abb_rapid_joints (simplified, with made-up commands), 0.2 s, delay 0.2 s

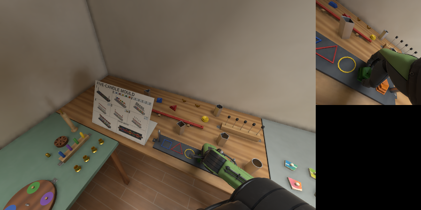R joints -30 42 125 -75 75, 321 -370 816, 1 1 -100, 68 -74 0, 40, tips 15 18 124, 24 74 126, 6 74 125, -10 44 55. Torso joints 738. Base. Camera 126 -31 1498, 67 -27 -69, -37 -93 0
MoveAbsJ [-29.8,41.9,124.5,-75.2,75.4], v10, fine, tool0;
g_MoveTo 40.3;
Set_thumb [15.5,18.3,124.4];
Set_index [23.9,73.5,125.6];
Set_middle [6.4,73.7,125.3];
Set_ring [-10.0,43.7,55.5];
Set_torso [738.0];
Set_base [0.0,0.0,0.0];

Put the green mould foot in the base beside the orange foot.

MoveAbsJ [-29.9,42.2,124.8,-75.4,75.7], v10, fine, tool0;
g_MoveTo 25.6;
Set_thumb [16.2,32.6,122.3];
Set_index [22.8,66.5,124.3];
Set_middle [6.3,66.6,123.5];
Set_torso [730.7];
Set_base [-0.3,0.0,0.0];
